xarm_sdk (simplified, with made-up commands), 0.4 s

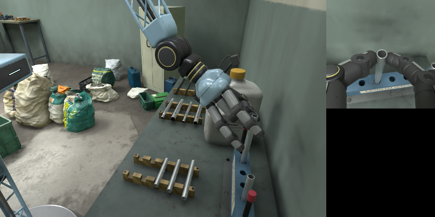R 899 -7 1073, 75 -38 -54, -44 -90 3, 9, tips 0 -16 175, 30 94 176, 0 16 177, -30 94 176. Camera 677 -473 1364, -3 87 -49, 100 3 0
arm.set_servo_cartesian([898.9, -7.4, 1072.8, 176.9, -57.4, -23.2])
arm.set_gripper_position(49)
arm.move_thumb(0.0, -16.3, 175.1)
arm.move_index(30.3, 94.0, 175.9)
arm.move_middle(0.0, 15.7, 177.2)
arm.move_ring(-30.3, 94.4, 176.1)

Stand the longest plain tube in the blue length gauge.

arm.set_servo_cartesian([899.2, -7.2, 1062.6, 176.9, -57.4, -23.3])
arm.set_gripper_position(0)
arm.move_thumb(0.0, 10.3, 162.2)
arm.move_middle(0.0, -22.7, 154.5)
arm.move_ring(-30.3, 94.6, 175.7)
